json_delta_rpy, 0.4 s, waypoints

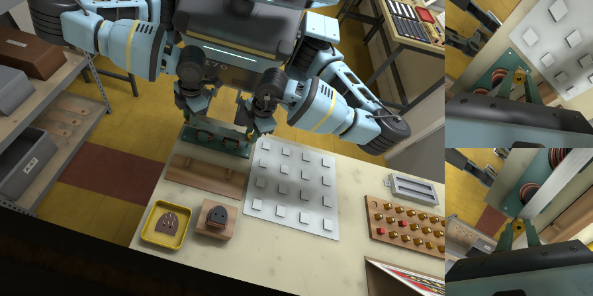R 343 -73 80, 0 0 -100, 63 78 0, 25. L 343 139 82, 1 2 -100, 83 56 2, 25. Base. Camera 794 61 650, -55 0 -84, -23 96 15

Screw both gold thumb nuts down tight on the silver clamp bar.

{"right": {"position": {"x": 1.3, "y": -0.7, "z": 0.0}, "rotation": {"roll": -0.1, "pitch": -0.1, "yaw": -12.2}, "grip": 0.32}, "left": {"position": {"x": -1.0, "y": -1.3, "z": -0.1}, "rotation": {"roll": -0.2, "pitch": 0.7, "yaw": -12.3}, "grip": 0.37}, "base": {"forward": 0.0, "left": 0.1, "turn_left": 0.0}}
